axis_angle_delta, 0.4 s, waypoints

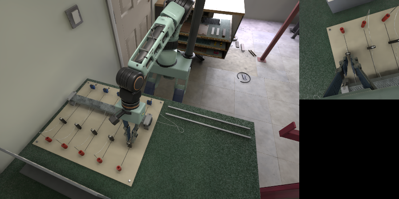R 659 23 57, 27 0 -96, 0 -100 0, 13. Base. Camera 873 201 644, -58 -23 -78, -35 94 -2

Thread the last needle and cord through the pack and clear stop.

position: -3.6 -0.1 -1.4; rotation: -0.02 -1.00 0.01 14.3
base: 0.0 0.0 0.0
